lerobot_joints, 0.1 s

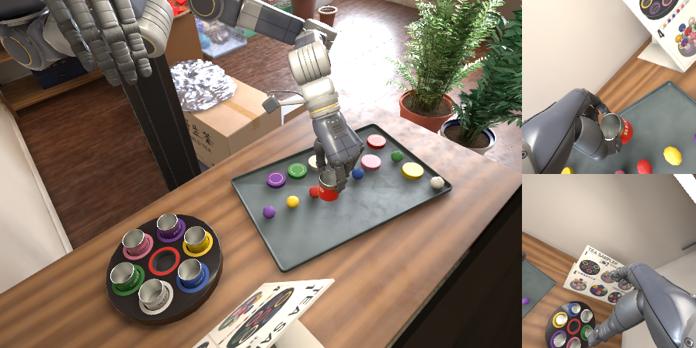R joints -41 102 29 68 -59 -116 -14, 532 -69 470, 0 0 -100, 100 0 0, 96, tips 15 -12 123, 21 106 124, 4 106 125, -13 107 122, -28 104 102. L joints 45 69 -72 87 46 -72 33, 607 215 131, 3 0 -100, -100 6 -3, 26, tips 15 -18 124, 16 -74 125, 7 -45 63, -10 -41 57, -22 -42 51. Torso joints 566. Base. Camera 934 -98 624, -62 29 -73, 49 87 -8
{"right_j1.pos": -41.4, "right_j2.pos": 102.3, "right_j3.pos": 28.7, "right_j4.pos": 68.3, "right_j5.pos": -59.0, "right_j6.pos": -115.8, "right_j7.pos": -13.6, "right_grip.pos": 100, "right_thumb_x.pos": 14.9, "right_thumb_y.pos": -12.0, "right_thumb_z.pos": 123.1, "right_index_x.pos": 21.1, "right_index_y.pos": 105.6, "right_index_z.pos": 124.2, "right_middle_x.pos": 3.9, "right_middle_y.pos": 106.3, "right_middle_z.pos": 125.3, "right_ring_x.pos": -12.5, "right_ring_y.pos": 106.7, "right_ring_z.pos": 121.6, "right_little_x.pos": -28.1, "right_little_y.pos": 104.4, "right_little_z.pos": 102.2, "left_j1.pos": 44.6, "left_j2.pos": 68.6, "left_j3.pos": -72.4, "left_j4.pos": 86.9, "left_j5.pos": 46.1, "left_j6.pos": -72.2, "left_j7.pos": 32.9, "left_grip.pos": 27, "left_thumb_x.pos": 15.2, "left_thumb_y.pos": -18.2, "left_thumb_z.pos": 124.0, "left_index_x.pos": 15.5, "left_index_y.pos": -73.5, "left_index_z.pos": 125.3, "left_middle_x.pos": 6.6, "left_middle_y.pos": -44.8, "left_middle_z.pos": 63.1, "left_ring_x.pos": -10.1, "left_ring_y.pos": -41.4, "left_ring_z.pos": 56.8, "left_little_x.pos": -21.8, "left_little_y.pos": -41.8, "left_little_z.pos": 51.1, "t1.pos": 565.8, "forward.pos": 0.0, "left.pos": 0.0, "turn_left.pos": 0.0}

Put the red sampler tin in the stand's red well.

{"right_j1.pos": -41.4, "right_j2.pos": 102.2, "right_j3.pos": 28.8, "right_j4.pos": 68.4, "right_j5.pos": -59.0, "right_j6.pos": -115.8, "right_j7.pos": -13.6, "right_grip.pos": 100, "right_thumb_x.pos": 14.9, "right_thumb_y.pos": -12.0, "right_thumb_z.pos": 123.1, "right_index_x.pos": 21.1, "right_index_y.pos": 105.6, "right_index_z.pos": 124.3, "right_middle_x.pos": 3.9, "right_middle_y.pos": 106.3, "right_middle_z.pos": 125.3, "right_ring_x.pos": -12.6, "right_ring_y.pos": 106.7, "right_ring_z.pos": 121.6, "right_little_x.pos": -28.2, "right_little_y.pos": 104.3, "right_little_z.pos": 102.2, "left_j1.pos": 39.8, "left_j2.pos": 68.9, "left_j3.pos": -74.1, "left_j4.pos": 88.9, "left_j5.pos": 45.3, "left_j6.pos": -72.9, "left_j7.pos": 36.5, "left_grip.pos": 11, "left_thumb_x.pos": 16.0, "left_thumb_y.pos": -29.6, "left_thumb_z.pos": 122.1, "left_index_x.pos": 16.7, "left_index_y.pos": -61.6, "left_index_z.pos": 123.2, "left_middle_x.pos": 6.6, "left_middle_y.pos": -45.1, "left_middle_z.pos": 63.0, "left_ring_x.pos": -10.1, "left_ring_y.pos": -42.4, "left_ring_z.pos": 55.8, "left_little_x.pos": -21.4, "left_little_y.pos": -41.4, "left_little_z.pos": 51.5, "t1.pos": 566.6, "forward.pos": -0.1, "left.pos": -0.1, "turn_left.pos": 0.0}
